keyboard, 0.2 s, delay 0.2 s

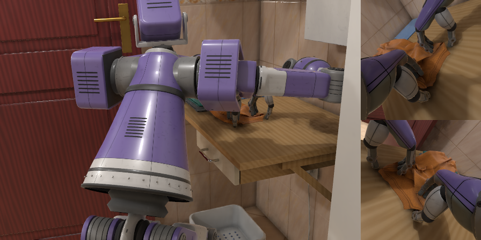R 290 470 1377, -7 100 6, -77 -10 63, 43, tips 15 18 124, 21 76 126, 4 76 125, -12 76 122. L 186 469 1318, 2 100 8, -20 8 -98, 43, tips 15 -18 124, 21 -76 125, 4 -76 125, -13 -76 121. Base. Camera 1268, -2 33 94, 100 5 0

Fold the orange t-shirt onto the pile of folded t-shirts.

R> f1 L> w1
